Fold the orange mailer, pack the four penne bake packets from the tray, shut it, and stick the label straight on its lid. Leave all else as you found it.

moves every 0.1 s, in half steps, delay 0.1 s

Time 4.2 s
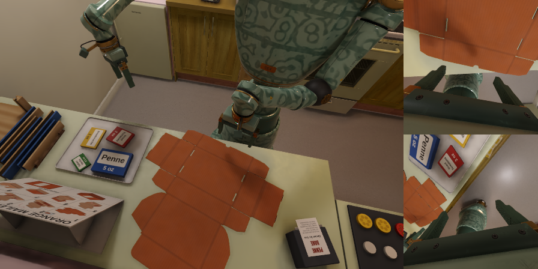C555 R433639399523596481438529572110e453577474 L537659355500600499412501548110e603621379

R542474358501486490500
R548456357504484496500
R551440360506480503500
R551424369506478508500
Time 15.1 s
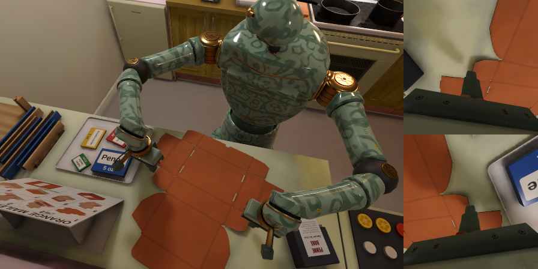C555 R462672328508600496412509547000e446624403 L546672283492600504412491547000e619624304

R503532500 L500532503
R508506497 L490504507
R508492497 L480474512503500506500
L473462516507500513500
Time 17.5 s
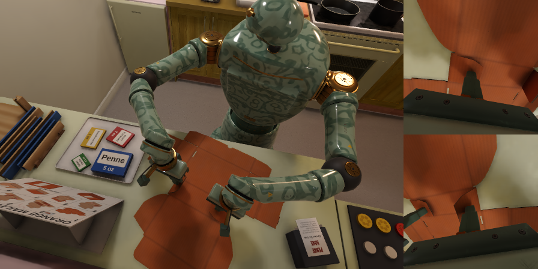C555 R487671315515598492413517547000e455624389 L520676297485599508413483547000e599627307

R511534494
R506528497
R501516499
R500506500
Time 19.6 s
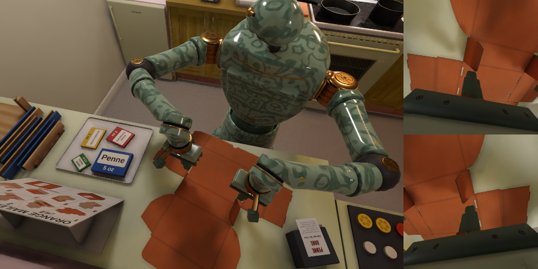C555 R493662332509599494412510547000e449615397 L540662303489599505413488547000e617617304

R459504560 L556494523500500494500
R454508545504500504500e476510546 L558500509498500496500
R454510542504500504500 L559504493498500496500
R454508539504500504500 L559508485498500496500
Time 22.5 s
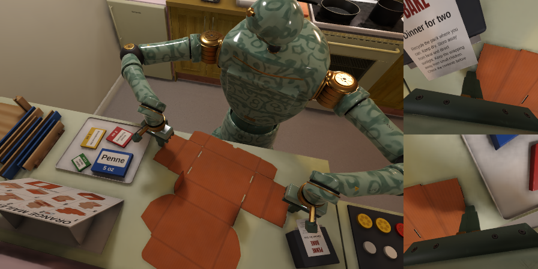C555 R466677359503600499412503547000e437623428 L582676296497600501412497547000e655624311

R531446488488500480500 L475446518512502520500
R541450481493500485500 L462450522509500514500
R545460476 L457460525
R538476481 L464476521
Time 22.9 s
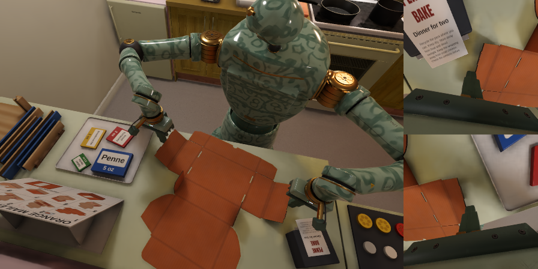C555 R470667357511599494413512547000e437620428 L578667298489599506412488546000e655621312

L480494512
R492512506501498501500 L508510497500502500500
R469524518503498506500 L531522485497502494500
R461534524504500510500 L542532479494500489500
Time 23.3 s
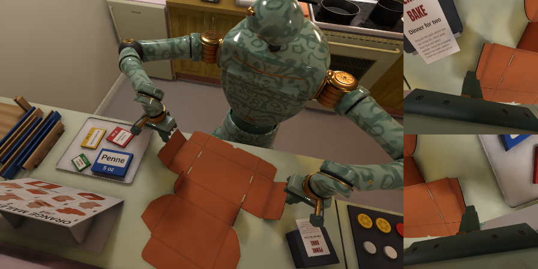C555 R470667357509599495412511547000e437619427 L578666298491599505412489547000e654620311

R461534524506500514500 L541534481493500487500
R476522516 L525522488496500490500
L510508496
L503500500
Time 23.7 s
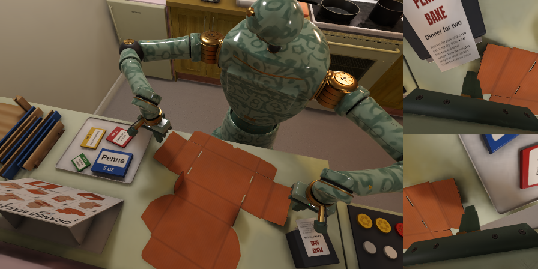C555 R465672360503600498412504547000e437621429 L584671295497600502412497547000e655621312

hold
hold
hold
R502480510501500501500 L507480507
R508464521 L512464517499500499500
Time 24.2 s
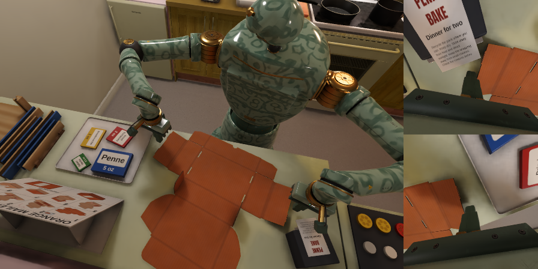C555 R465671360503600498412504547000e437620430 L584671296497600502412497547000e656621312

R536464535501500501500 L508464546
R565478542501500501500 L499478576499500499500
R580494543503500503500 L495494592500500497500
R583508543503500503500 L491508594500500497500
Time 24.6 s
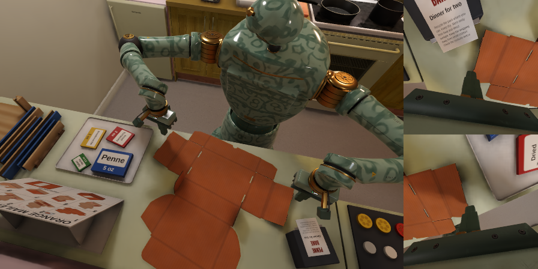C555 R474665367502600499412502547000e437616431 L585665307498600500412498547000e658617313

R579530539 L489530587500500497500
R569546535501500501500 L490546577500500497500
R547550523 L493548551
R527542509 L494542527
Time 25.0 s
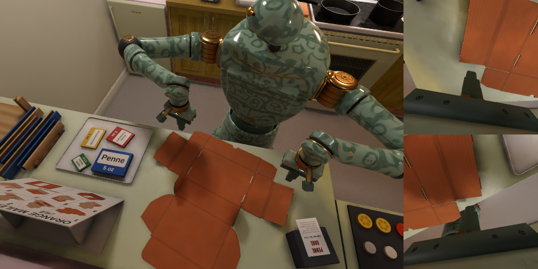C555 R489672374500600499412500547000e438619426 L583672324500600500412500547000e654620311

R510538501501500499500 L496538510
R503532500 L499532504
R500520500 L501518501
L501508501
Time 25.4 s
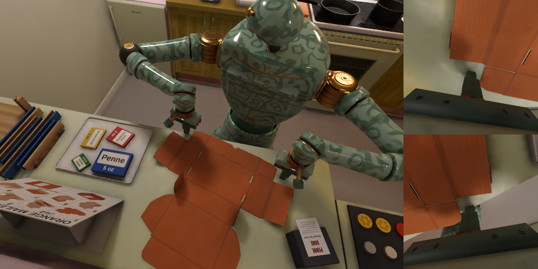C555 R491679375500600500412500547000e438622425 L582679325500600500412500547000e653623311

hold
hold
R510508496501500501500 L493506507500500497500
R521504490503500503500 L482504513
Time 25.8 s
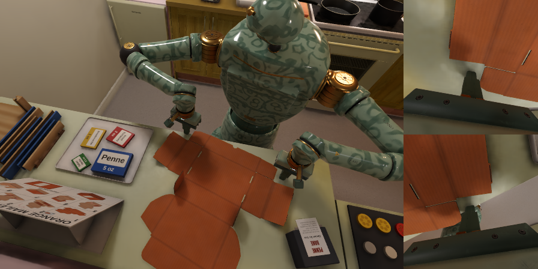C555 R491679375499600499412500547000e438622425 L582679325500600499412500547000e653623311

R524504487 L479504513500502497500
R518502490 L483500509
R513488493496500490500 L487488507504500507500
R508472494491500483500 L490472504510500515500
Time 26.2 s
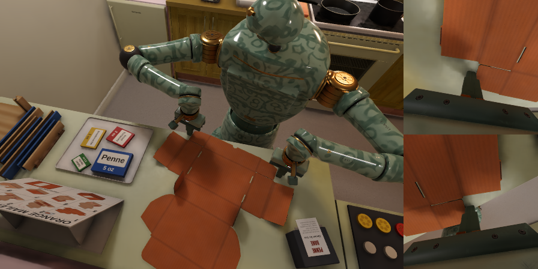C555 R495679373498600501412498547000e439621419 L579679328502600499412502547000e648622309

R514454494488500480500 L489454509512500520500
R521450490490500482500 L480448512510500521500e521496509
R520464491494500486500 L482464510
R511484494 L492486506
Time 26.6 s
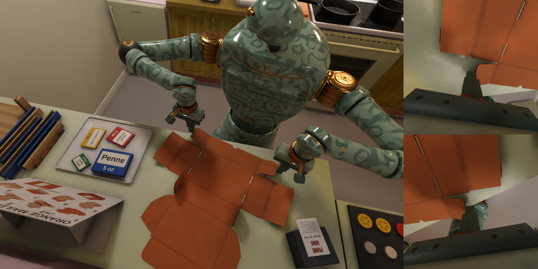C555 R497670371511599494413512547000e438619425 L576669329489599506413487547000e653621311

R493500504500500500500 L508500497501500499500
R480514512503500506500 L521512490498500496500
R479534513504500507500 L521534490496500493500
R489548509504500507500 L511548494496500493500
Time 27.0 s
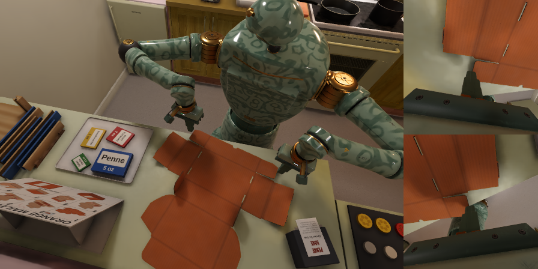C555 R495671373509599495412510547000e438619426 L579671328491599505412490547000e654621311

R500532500 L499532501497500494500
R511502494 L492506506
R520474491496500496500
R527462487491500489500e501496496
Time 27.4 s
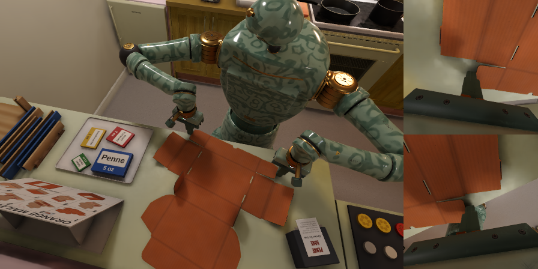C555 R496675372507600496412508547000e438621424 L578676328494600503412494547000e652624310

R539462479491500486500
R550468473495500487500 L497500503
R559474468497502492500
R559482468
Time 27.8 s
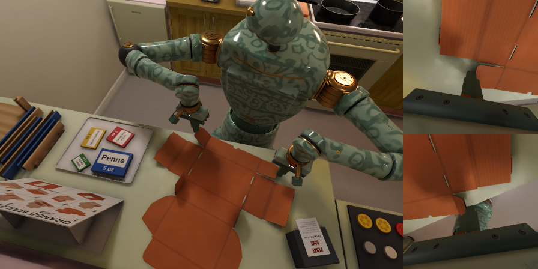C555 R503668368514599493413516546000e439619421 L578676328495600503412494547000e652623310

R555490472
R552506475
R548520476
R539528479 L499496501
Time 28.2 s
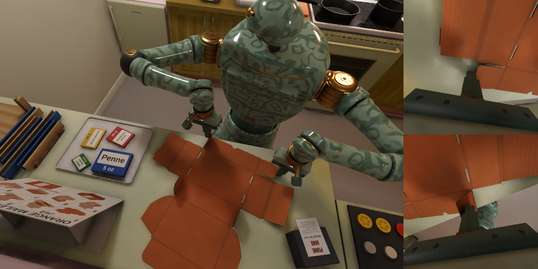C555 R515668362515599492413517547000e445618404 L578676328494600503412493547000e652624310

R529532484 L489478506503500508500
R521534490 L478458512506500514500
R513530495 L468454519507500513500
R507526498 L459462522506500508500
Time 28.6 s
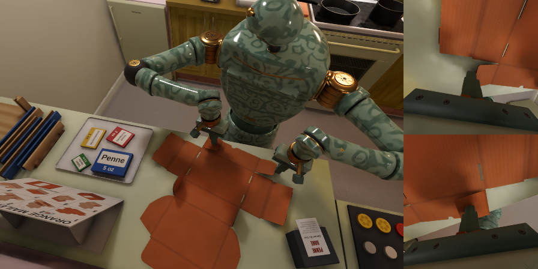C555 R520675359515598492413517547000e448622400 L575671329488599506413487547000e652622310

R501516499500500500500 L453474527503500506500
R500506500 L450482529
L444494530
L443502531
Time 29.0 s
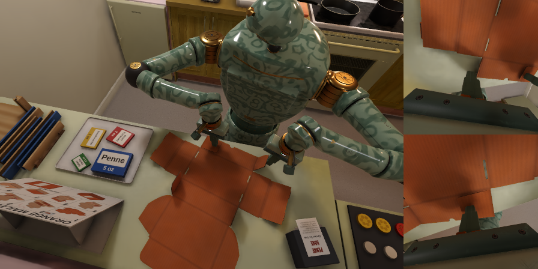C555 R521677359515598492413517547000e448624399 L565666335485599508413483546000e643619307

L448520528
L457536525
L469542518
L480536512
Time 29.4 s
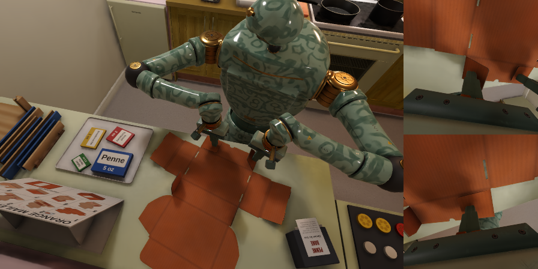C555 R521677359515598492413518547000e448624399 L554672341485599508413483546000e627621304

L489532506
L494528503
L499516501
hold
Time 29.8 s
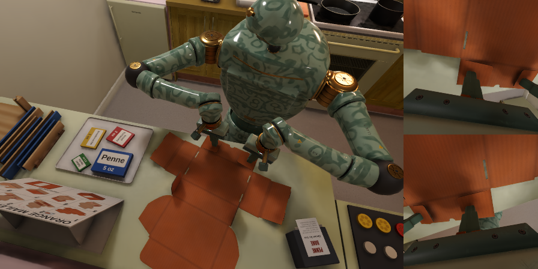C555 R521677359515598492413517547000e448624399 L553677342485599508413483546000e625625304

hold
R496492502 L499490499500510500500
R493478502501498501500 L494478497499518499500
R487458502502498504500e497472503 L490464496497528500500
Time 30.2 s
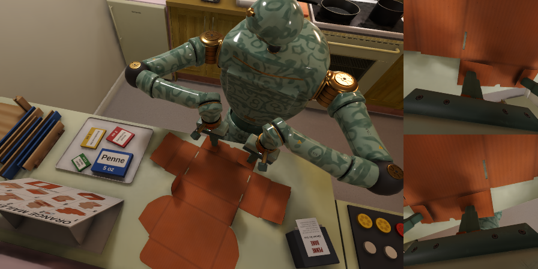C555 R520675359515599492413517546000e448622399 L552675341486599509416483552000e624624304

R486444503502500504500 L489456497496534499500
R487442507502500504500 L486456495496538499500e477480501
R493444516503500506500 L484458490496538499500e477484501
R505456530504498504500 L484466485496538499500
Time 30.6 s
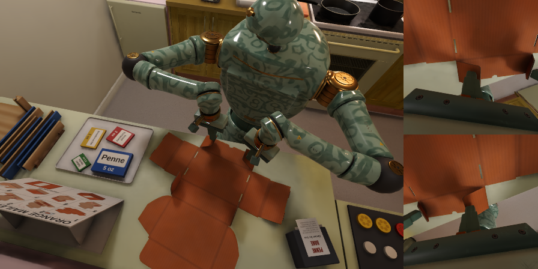C555 R517663360512599493413513547000e447613401 L549666340489599509432486572000e620620304

R519470541504498504500 L481472479496538499500
R533488535503500506500 L478482474494538500500
R547500520503500506500 L478490468494538500500
R555510503503498506500 L476496461496538499500
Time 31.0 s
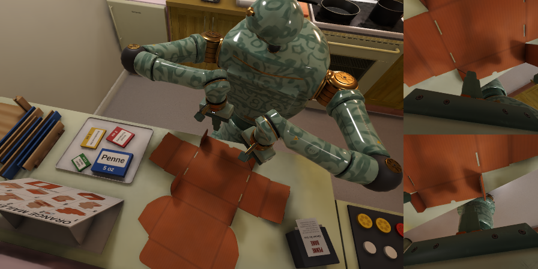C555 R522660367508600495412510546000e449607399 L546662335492599508452489587000e617618304

R556514490 L474498461496538499500
R555516486503500503500e550504442 L474498461494538500500
R555518486503500503500 L475498462494538500540
R555518486502500504500 L476500461496538499540
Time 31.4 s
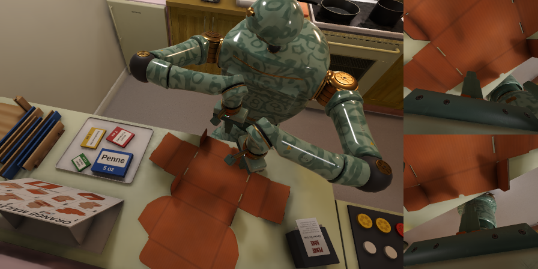C555 R534663365505600497411506546000e459605387 L540662327495600507478492597000e612620304

R555516486502500504500 L477502464494538500540e473520505
R555516486502498504500 L478506462494538500540
R555516486502498504500 L481514459494538500530
R555516483502500504500 L482518458494538500500
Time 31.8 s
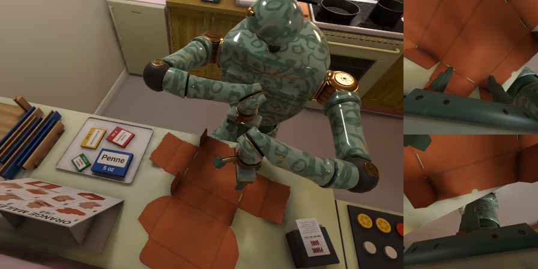C555 R547667361501600499411502545000e474605375 L535663317498600505509495599082e606625305

R555516480e557512466 L485522461494538500500
R552514478501500501500e553518471 L488524463494538500500
R550512473 L489528468494536500500
R550510468 L489540471494530500500
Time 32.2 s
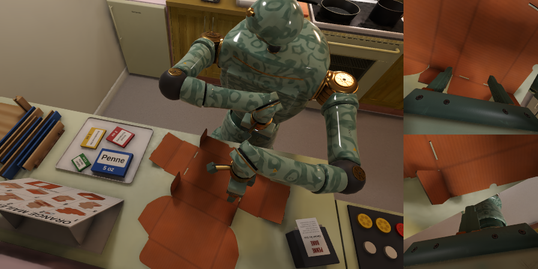C555 R557670357499600501411499546000e484607369 L532668310500600502533498594082e603630306

R546508466 L491554478496522499500
R538506472 L494558486e495554514
R526504481 L498550496
R514502491 L501528501499500501500
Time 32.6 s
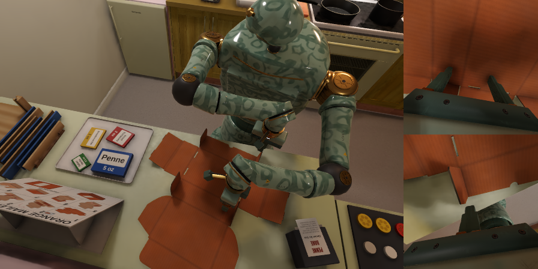C555 R565672351499600501411499546000e494609366 L531678306500600500545500589081e601639309

R503502497499500499500
hold
hold
hold
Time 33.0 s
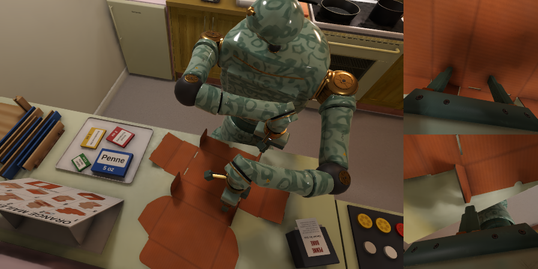C555 R567672351500600500411500545000e495609365 L531678306500600499545501589082e601641309

hold
R500498497
R498498496
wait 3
R491500486500498500500
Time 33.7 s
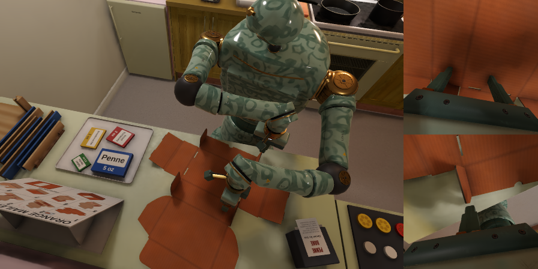C555 R566672350500600500411500545000e495609365 L531678306500600499545501589082e601641309

R484498476499498501500
R484490476490496504500
R487480482485492507500e500482503
R487474482480490509500e499478504
